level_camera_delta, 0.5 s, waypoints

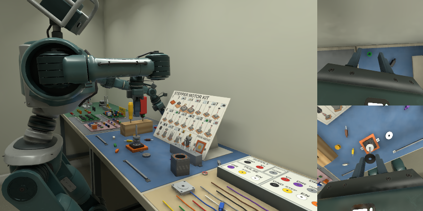R -105 207 1019, 0 100 -2, 30 -1 -95, 31. L 50 324 1490, 48 86 16, 30 1 -95, 49. Base. Camera 386, 0 16 99, 100 -1 0

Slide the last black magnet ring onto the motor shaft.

R498546500500500500496 L500500500 B500500500
